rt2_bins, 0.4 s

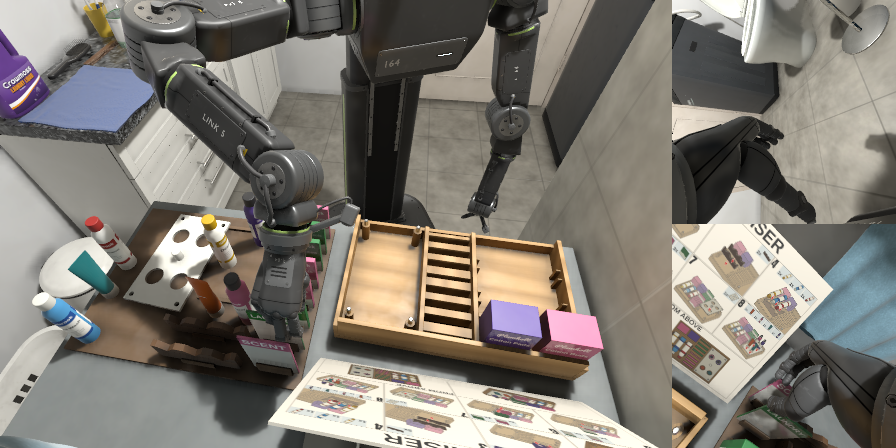R 588 -358 943, 1 1 -100, 91 -42 0, 22, tips 13 22 104, 20 56 105, 5 56 105, -8 34 56, -17 33 50. L 83 318 392, -47 -15 -87, 25 -97 3, 81, tips 13 10 103, 18 -89 104, 3 -90 105, -11 -90 102, -24 -88 86. Base. Camera 822 -338 1428, -62 12 -78, 24 97 -4

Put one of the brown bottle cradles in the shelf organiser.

0 113 56 123 126 128 130 185 128 128 128 128 128 128 128 128 128 128 128 128 128 128 128 128 128 128 128 128 128 0 128 128 128 128 128 128 128 128 128 128 128 128 128 128 128 128 128 128
